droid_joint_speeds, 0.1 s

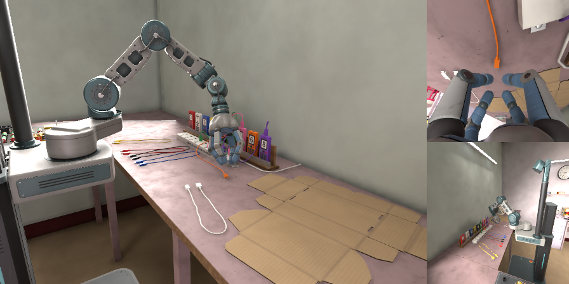R joints -38 58 37 100 36 35 19, 512 -196 71, -14 -46 -88, 49 -80 34, 32, tips 0 -25 157, 25 0 158, 0 25 157, -26 0 158. Torso joints 578. Base. Camera -42 -921 416, 54 79 -30, 83 -56 1

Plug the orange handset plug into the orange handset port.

[-0.09, -0.29, 0.39, -0.14, 0.56, -0.17, 0.21, 0.80, 0.000, 0.000, 0.000, 0.000, 0.000, 0.000, 0.000, 0.000, 0.000, 0.000, 0.000, 0.000, 0.000, 0.000, 0.000, 0.00]
